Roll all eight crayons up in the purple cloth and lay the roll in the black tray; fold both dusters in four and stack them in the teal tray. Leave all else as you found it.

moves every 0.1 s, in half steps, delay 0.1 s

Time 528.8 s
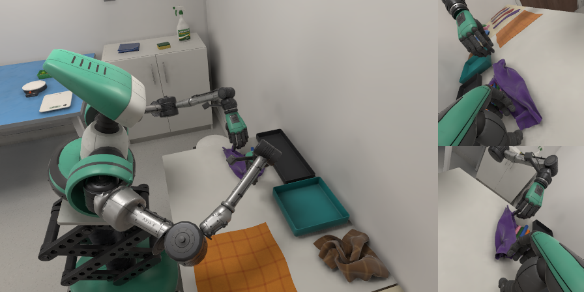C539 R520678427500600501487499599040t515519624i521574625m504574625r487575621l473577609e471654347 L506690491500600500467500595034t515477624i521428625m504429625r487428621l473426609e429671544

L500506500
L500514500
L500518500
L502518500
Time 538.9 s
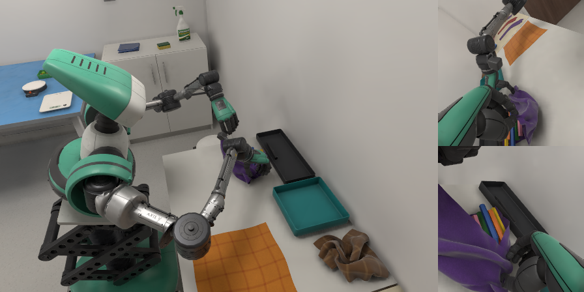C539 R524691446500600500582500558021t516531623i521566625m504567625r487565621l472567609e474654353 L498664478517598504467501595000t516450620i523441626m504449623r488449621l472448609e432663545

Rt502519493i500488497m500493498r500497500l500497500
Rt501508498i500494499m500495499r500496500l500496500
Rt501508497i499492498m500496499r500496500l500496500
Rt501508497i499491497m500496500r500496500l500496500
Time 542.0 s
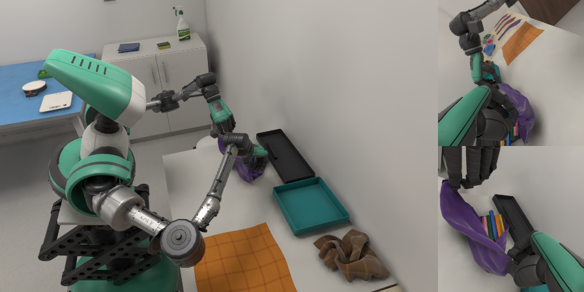C539 R520677438500600500565500576000t514550620i522559626m504552624r487551621l472553609e470649344 L495666478517598504467501595000t516450620i523441626m504449623r488449621l472448609e430665546

R482478473500482500500 L490502498
R482480473500480500500 L490502500
R480480473500480502500 L490504500
R479480475500482502500 L490504498
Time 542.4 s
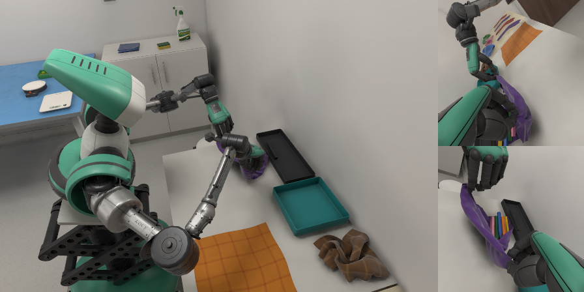C539 R515672432501600500553499585000t514550620i522559626m504552624r487551621l472553609e466648339 L493667477517598504467501595000t516450620i523441626m504449623r488449621l472448609e429666547

R486484480500488500500 L494502499
R494492490
R499498498500498502500 L498500500
hold
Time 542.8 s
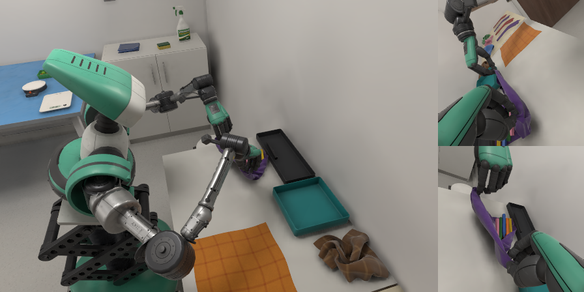C539 R512669427501600500545500589000t514550620i522559626m504552624r487551621l472553609e463648336 L491668477517598504467502595000t516450620i523441626m504449623r488449621l472448609e428666547

hold
hold
R483500492501490504500 L487504495498500510500
R468502486500482510500 L474508490495500519500
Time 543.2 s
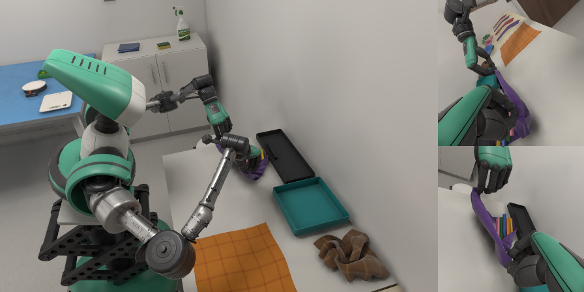C539 R512669427500600500544500590000t514550620i522559626m504552624r487551621l472553609e464648337 L491668477516599504467501595000t516450620i523441626m504449623r488449621l472448609e428666548

R461504483499478512500 L468510488495500521500
R461506483499476512500 L468510488495500521500
R461506483499476512500 L468510488494500523500
R461504483499478512500 L468512488494500523500
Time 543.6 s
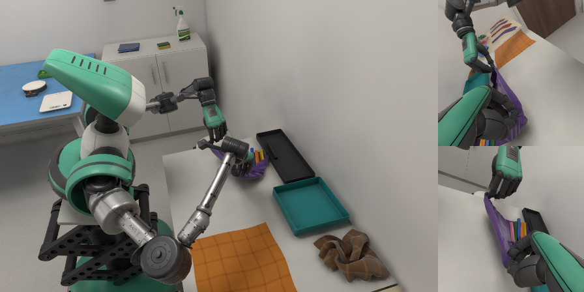C539 R503670424491600499528504596000t514550620i522559626m504552624r487551621l472553609e461649334 L484670474500600500467500594000t516450620i523441626m504449623r488449621l472448609e428667547

R463504483499478512500 L470512489494500523500
R465506483499478512500 L470512489495500521500
R466508486499484512500 L470512489495500519500
R468508486499490512500e488496489 L470512489496500516500
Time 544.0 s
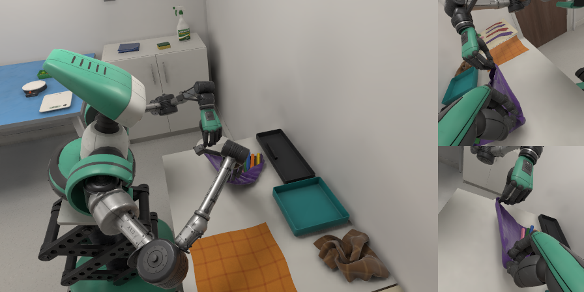C539 R495672420483599496511506599000t514550620i522559626m504552624r487551621l472553609e459649332 L476673472483599496467498595000t516450620i523441626m504449623r488449621l472448609e428669546

R470508487499492512500 L471512491497500514500
R472508489499492512500 L471512491497500514500
R472510489499492512500 L471516491497500514500e490506506
R472510489499494512500 L472514489497500514500
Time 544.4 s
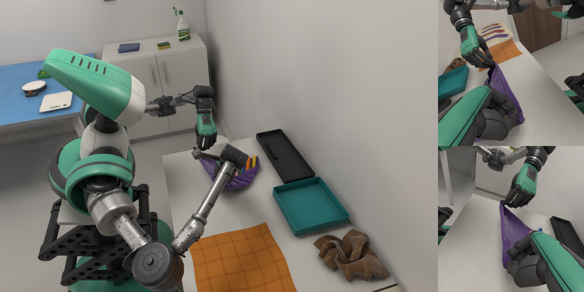C539 R488674418475597494505507600000t514550620i522559626m504552624r487551621l472553609e457649330 L470676469473596494467497595000t516450620i523441626m504449623r488449621l472448609e426672546

R472508489499494512500 L472514489497500514500
R472508489499492512500 L471514491497500514500
R472510489499492512500 L471514491497500514500
R472510489499492512500 L471514491497500514500
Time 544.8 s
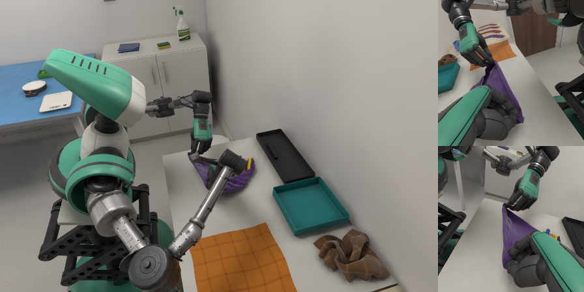C539 R482676415467594492499507600000t514550620i522559626m504552624r487551621l472553609e455650329 L463679467463593491468496595000t516450620i523441626m504449623r488449621l472448609e424674547

R472508489501492513500 L471514491497500514500
R474508490499494512500 L473512492497500512500
R483504494 L483508494498502508500
R495502497500498502500
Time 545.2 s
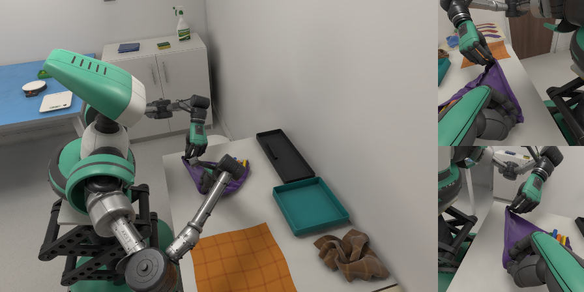C539 R476678413459591490493508599000t514550620i522559626m504552624r487551621l472553609e453651327 L457682465455589489468495595000t516450620i523441626m504449623r488449621l472448609e421676548

hold
hold
R500498500
hold
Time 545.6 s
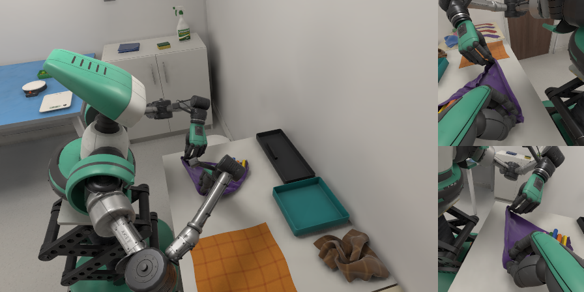C539 R476678413459591490493507599000t514550620i522559626m504552624r487551621l472553609e453651327 L457682465454588489469495595000t516450620i523441626m504449623r488449621l472448609e421677548

hold
Lt503485492
hold
hold
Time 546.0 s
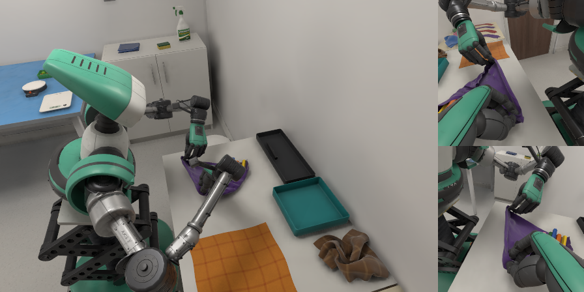C539 R476678413459591490493507599000t514550620i522559626m504552624r487551621l472553609e453651327 L457682465454588489469495595000t515449620i523441626m504449623r488449621l472448609e421677548

hold
hold
hold
hold
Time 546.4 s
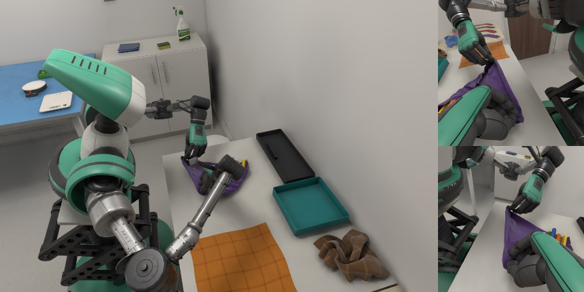C539 R476678413459591490493507599000t514550620i522559626m504552624r487551621l472553609e453651327 L457682465454588489469495595000t515449620i523441626m504449623r488449621l472448609e421677548

hold
hold
hold
hold
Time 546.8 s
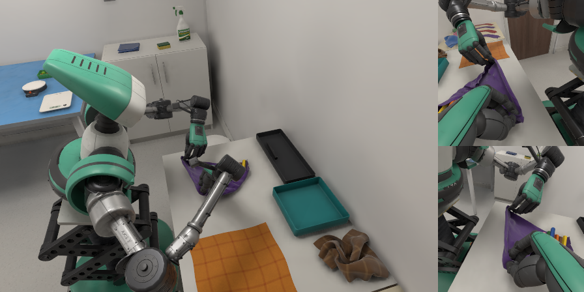C539 R476678413459591490493507599000t514550620i522559626m504552624r487551621l472553609e453651327 L457682465454588489469495595000t515449620i523441626m504449623r488449621l472448609e421677548

hold
hold
hold
R499514498 L500508500
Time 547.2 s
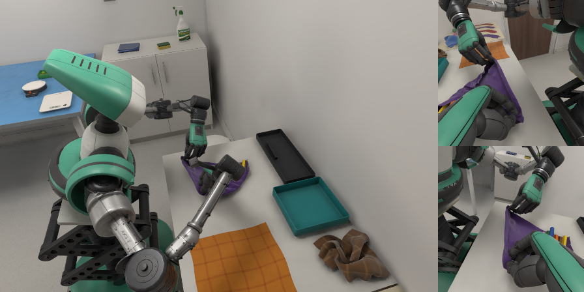C539 R476678413459591490493507599000t514550620i522559626m504552624r487551621l472553609e453651327 L457682465454588489469495595000t515449620i523441626m504449623r488449621l472448609e421677548

R497530497 L498518500
R497536497 L496522499
R499536498 L498520501
R497536497 L498520501
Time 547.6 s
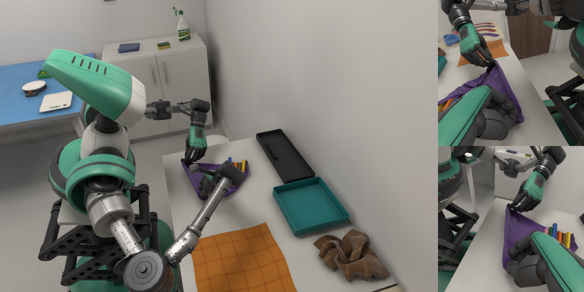C539 R475684412459591490493508599000t514550620i522559626m504552624r487551621l472553609e452652326 L457686465454588489469495595000t515449620i523441626m504449623r488449621l472448609e420678548

R496532499 L498520500
R498520500t503504498i499489496m500502500r500505501l499505501 L498512500
Rt501486503i499503499m500511501r500512501l499511501
Rt501473504i499512499m500516501r500516500l500519500
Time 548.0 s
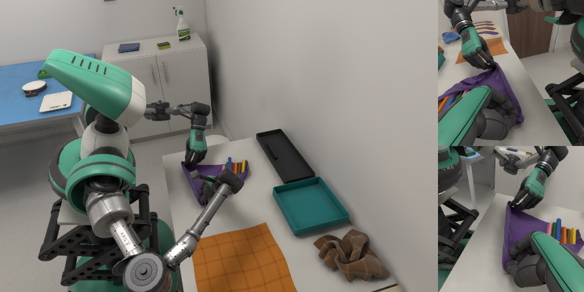C539 R475690412459591490492508599000t514550620i522559626m504554624r487553622l472555610e451654326 L456689465454588489469495595000t515449620i523441626m504449623r488449621l472448609e418679548

Rt501470505i499514500m500514501r500517500l501513499
Rt500481502i500511500m500511501r500510499
Rt500493501i500504500r500506500l501505499
hold
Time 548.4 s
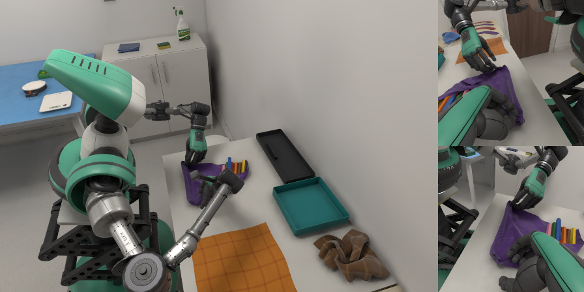C539 R475690412459591490493508599034t515522624i521572625m504569625r487571622l472570609e451653326 L456689465454588489469495595000t515449620i523441626m504449623r488449621l472448609e418679548

Ri500499500
hold
hold
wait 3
R499496498
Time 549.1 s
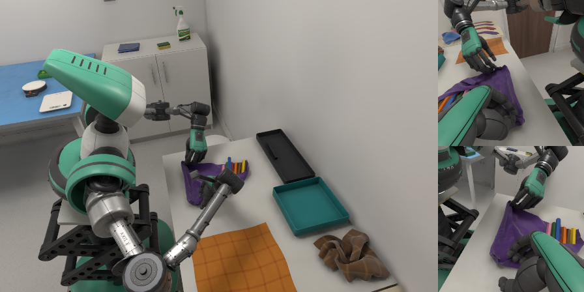C539 R475690412459591490492508599037t515521625i521572625m504573625r487573622l473574609e451653326 L456689465454588489469495595000t515449620i523441626m504449623r488449621l472448609e418679548

R497484495501500494500
R496468491503500486500
R496460491504500484500
R499462494504502484500t500504500i500498500m500497500r500497500l500498500
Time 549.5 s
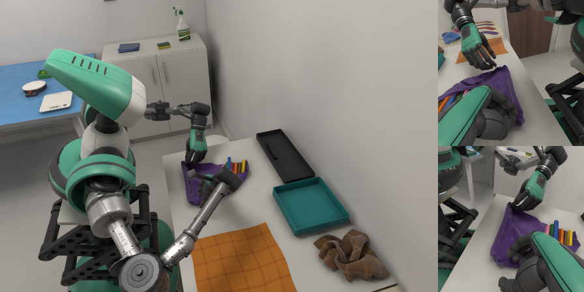C539 R475688411462592491493507599037t515521625i521572625m504573625r487573622l473574609e449652324 L456689465454588489469495595000t515449620i523441626m504449623r488449621l472448609e418679548

R515474514505506481500t500506499m500499500
R535486535504512474500t501514497i500494499m500496499e513492507
R543492545504514472500t500503499i500499500m500499500
R542490547505516472500t500508498i500496499m500497499
